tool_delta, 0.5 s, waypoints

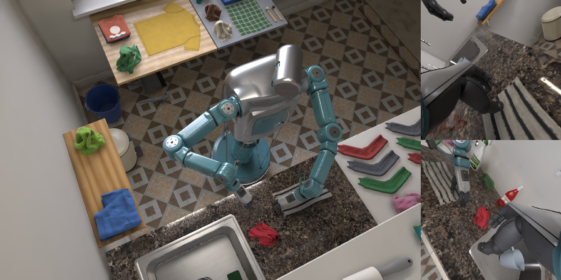R 185 1436 333, 0 100 0, 72 0 -69, 51, tips 15 14 124, 21 80 126, 4 80 125. L 407 1595 350, 0 100 0, 91 0 41, 46, tips 15 -16 124, 21 -78 125, 4 -78 125. Base. Camera 2539, 3 92 40, 100 -3 0

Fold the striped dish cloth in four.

R500500500500500500501t500500500i500500500m500500500 L501501520500500500501t500500500i500500500m500500500 B500500500
